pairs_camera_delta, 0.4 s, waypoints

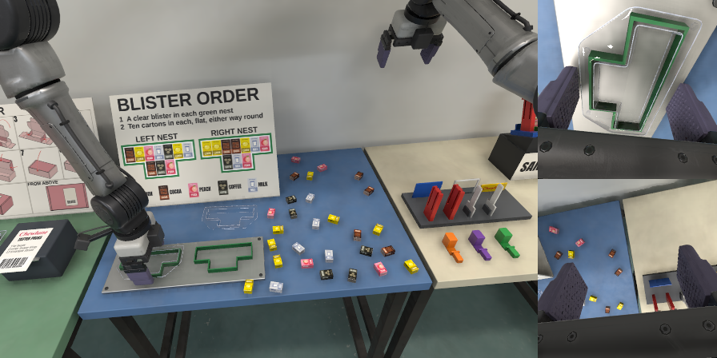R 317 -287 724, 4 48 87, 100 -8 0, 94. L -264 177 680, 6 77 63, -5 -63 78, 91. Base. Camera 576, -6 -77 -63

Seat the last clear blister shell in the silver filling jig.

R: position x=+0 y=+0 z=+0 | L: position x=+1 y=-7 z=-5 rotation rx=+0.1 ry=+0.1 rz=+0.1 | base forward=+0 left=+0 turn_left=+0.0
